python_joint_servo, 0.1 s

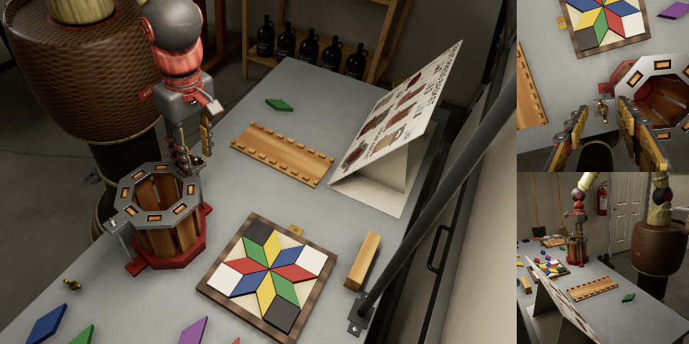R joints 21 19 32 94 1 35 170, 546 -189 196, 0 1 -100, -20 -98 -1, 48. Torso joints 356. Base. Camera 908 -548 719, -33 57 -75, 84 53 3
arm.servo_j([0.360, 0.326, 0.562, 1.634, 0.021, 0.618, 2.968])
arm.gripper.move(0.048)
torso.move(0.356)
base.move(0.000, 0.000, 0.000)

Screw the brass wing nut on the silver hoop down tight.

arm.servo_j([0.358, 0.327, 0.561, 1.631, 0.020, 0.623, 2.792])
